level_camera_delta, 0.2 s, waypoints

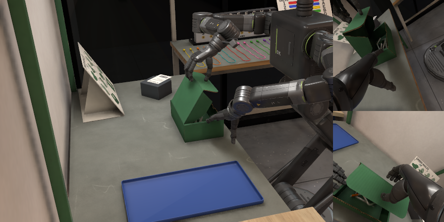R 97 578 1470, -17 98 -5, -95 -18 -27, 50, tips 15 14 125, 21 79 125, 4 79 125, -12 80 122, -27 82 109. L 190 731 1263, -2 100 2, 43 3 -90, 96, tips 9 -7 127, 26 -141 100, 4 -153 102, -17 -142 101, -31 -125 83. Base. Camera 1646, -3 44 90, 100 6 0

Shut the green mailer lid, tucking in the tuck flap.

R502530500500500503499t500500500m500500500r500500500l500500500 L502504499498500498500t501499500m501510510l500499499 B500500500
